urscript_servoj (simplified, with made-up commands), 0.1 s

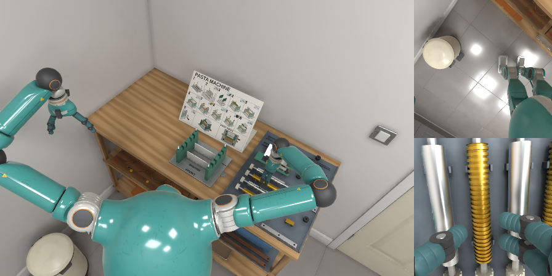R joints 71 113 -76 113 -74 70 52, 325 -485 76, -4 3 -100, -81 58 5, 29, tips 0 -24 145, 12 22 146, -12 22 146. L joints 150 93 -97 102 -52 115 -46, 330 330 408, 0 0 -100, 0 -100 0, 126, tips 0 75 145, 12 -74 147, -12 -74 147. Torso joints 469. Base. Camera -384 -96 1249, 63 -7 -78, -4 -100 6
right: servoj([1.2312, 1.9686, -1.3187, 1.9806, -1.2995, 1.2245, 0.9011])
right: rq_move(196)
right: set_thumb([0.000, -0.024, 0.145])
right: set_index([0.012, 0.022, 0.146])
right: set_middle([-0.012, 0.022, 0.146])
left: servoj([2.6256, 1.6235, -1.7017, 1.7852, -0.9074, 2.0068, -0.7956])
left: rq_move(0)
left: set_thumb([0.000, 0.075, 0.145])
left: set_index([0.012, -0.074, 0.147])
left: set_middle([-0.012, -0.074, 0.147])
set_torso([0.469])
set_base([0.000, 0.000, 0.0000])

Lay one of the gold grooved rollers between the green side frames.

right: servoj([1.2287, 1.9723, -1.3211, 1.9814, -1.2979, 1.2179, 0.9009])
right: rq_move(197)
right: set_index([0.012, 0.023, 0.146])
right: set_middle([-0.012, 0.023, 0.146])
left: servoj([2.6264, 1.6236, -1.7012, 1.7860, -0.9073, 2.0074, -0.7948])
set_base([0.000, 0.000, 0.0001])
